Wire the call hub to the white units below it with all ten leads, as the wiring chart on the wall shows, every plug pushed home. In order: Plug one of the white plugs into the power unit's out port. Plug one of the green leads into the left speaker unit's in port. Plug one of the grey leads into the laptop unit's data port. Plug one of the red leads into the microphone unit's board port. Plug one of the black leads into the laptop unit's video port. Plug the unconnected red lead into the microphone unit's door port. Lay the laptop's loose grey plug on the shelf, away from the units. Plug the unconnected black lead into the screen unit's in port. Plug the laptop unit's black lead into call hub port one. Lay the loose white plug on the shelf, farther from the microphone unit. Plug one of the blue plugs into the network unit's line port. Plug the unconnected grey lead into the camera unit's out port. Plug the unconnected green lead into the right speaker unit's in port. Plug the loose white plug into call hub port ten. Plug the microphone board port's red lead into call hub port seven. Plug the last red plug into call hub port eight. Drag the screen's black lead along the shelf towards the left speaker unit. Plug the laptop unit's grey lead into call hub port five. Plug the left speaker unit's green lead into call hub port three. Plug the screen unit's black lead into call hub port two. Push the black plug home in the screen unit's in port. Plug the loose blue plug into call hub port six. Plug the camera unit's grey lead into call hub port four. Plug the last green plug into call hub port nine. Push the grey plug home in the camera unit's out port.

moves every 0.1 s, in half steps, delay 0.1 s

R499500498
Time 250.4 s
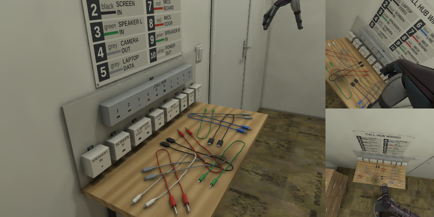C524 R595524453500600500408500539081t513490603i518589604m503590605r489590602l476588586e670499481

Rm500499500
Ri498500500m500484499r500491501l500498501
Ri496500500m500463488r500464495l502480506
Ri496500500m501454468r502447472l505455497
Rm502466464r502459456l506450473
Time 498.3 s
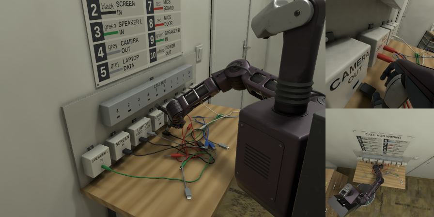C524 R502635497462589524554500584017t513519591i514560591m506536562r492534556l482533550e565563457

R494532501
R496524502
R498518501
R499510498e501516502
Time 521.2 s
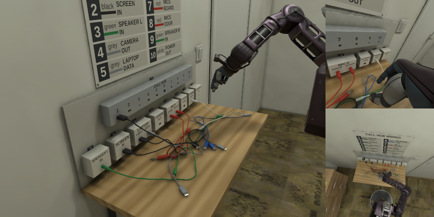C524 R549589497462592497497502600013t513521605i513557605m505536562r492534556l482533550e622525505

R475624559500428500500e519614601
R495630549506430499500e527618589
R511622537509438500500e531606569
R518598525509452500500e530584550
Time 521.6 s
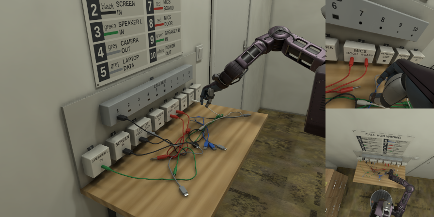C524 R543613509470593479451503587013t513521605i513557605m505536562r492534556l482533550e625547525

R516564510505470502500e524554531
R508528503503486501500e510524513
Re504508505
hold
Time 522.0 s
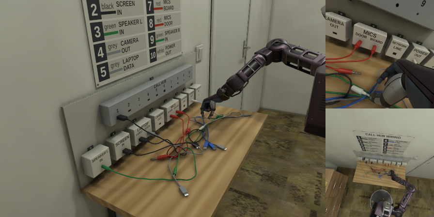C524 R546628513475594477432500573013t513521605i513557605m505536562r492534556l482533550e629558532

hold
hold
R491508486500502500500t500505499i500498500
R482520475t502518495i502485496m500500499r500500498l500500498
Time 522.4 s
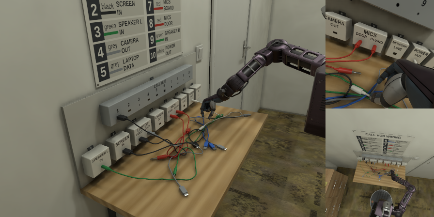C524 R546628513475594477432500573013t513521605i513557605m505536562r492534556l482533550e630559532

R474528468500504500500t501507499i501495499m500501500r500500499l501500500
R472528469500504500500t501517494i502485494m500500498r500500498l500500499
R480528476t499491502i499507502m500500501r500500501l500500501
R488528484t499490503
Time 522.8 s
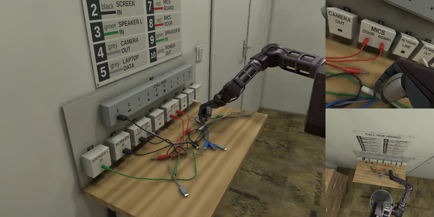C524 R541633507475594477434500575000t514536601i514545602m505537561r492534554l482533549e624563529

R494524492
R497520495
R499512498
hold
